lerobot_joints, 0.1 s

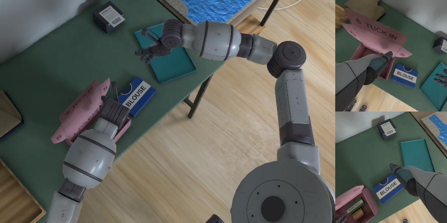R joints 116 53 -91 90 96 -74 95, 793 -234 216, -20 69 -69, 51 -53 -68, 35, tips 72 128 92, 37 178 120, 6 190 126. L joints 105 33 -77 105 74 -76 131, 724 -79 225, -10 -76 -64, -56 -49 67, 35, tips 72 -128 92, 37 -178 119, 6 -190 126. Torso joints 450. Base. Camera 312 320 1509, 20 -35 -91, -71 -70 11
{"right_j1.pos": 116.1, "right_j2.pos": 53.1, "right_j3.pos": -90.9, "right_j4.pos": 90.0, "right_j5.pos": 95.7, "right_j6.pos": -73.8, "right_j7.pos": 94.8, "right_grip.pos": 30, "right_thumb_x.pos": 72.3, "right_thumb_y.pos": 127.9, "right_thumb_z.pos": 92.0, "right_index_x.pos": 37.1, "right_index_y.pos": 177.8, "right_index_z.pos": 119.5, "right_middle_x.pos": 6.3, "right_middle_y.pos": 189.7, "right_middle_z.pos": 125.8, "left_j1.pos": 104.7, "left_j2.pos": 32.8, "left_j3.pos": -77.2, "left_j4.pos": 104.8, "left_j5.pos": 74.1, "left_j6.pos": -76.3, "left_j7.pos": 131.4, "left_grip.pos": 30, "left_thumb_x.pos": 72.1, "left_thumb_y.pos": -127.9, "left_thumb_z.pos": 91.7, "left_index_x.pos": 37.2, "left_index_y.pos": -177.6, "left_index_z.pos": 119.3, "left_middle_x.pos": 6.0, "left_middle_y.pos": -189.7, "left_middle_z.pos": 125.8, "t1.pos": 449.7, "forward.pos": 0.0, "left.pos": 0.0, "turn_left.pos": 0.0}

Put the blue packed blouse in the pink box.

{"right_j1.pos": 115.6, "right_j2.pos": 53.4, "right_j3.pos": -90.0, "right_j4.pos": 88.9, "right_j5.pos": 100.3, "right_j6.pos": -74.6, "right_j7.pos": 101.7, "right_grip.pos": 30, "right_thumb_x.pos": 72.2, "right_thumb_y.pos": 128.0, "right_thumb_z.pos": 91.9, "right_index_x.pos": 37.2, "right_index_y.pos": 177.7, "right_index_z.pos": 119.6, "right_middle_x.pos": 6.3, "right_middle_y.pos": 190.0, "right_middle_z.pos": 125.4, "left_j1.pos": 104.6, "left_j2.pos": 26.5, "left_j3.pos": -76.3, "left_j4.pos": 98.7, "left_j5.pos": 74.7, "left_j6.pos": -77.8, "left_j7.pos": 146.5, "left_grip.pos": 30, "left_thumb_x.pos": 72.2, "left_thumb_y.pos": -127.8, "left_thumb_z.pos": 91.7, "left_index_x.pos": 37.3, "left_index_y.pos": -177.6, "left_index_z.pos": 119.2, "left_middle_x.pos": 5.8, "left_middle_y.pos": -190.0, "left_middle_z.pos": 125.3, "t1.pos": 450.3, "forward.pos": 0.0, "left.pos": 0.1, "turn_left.pos": 0.0}
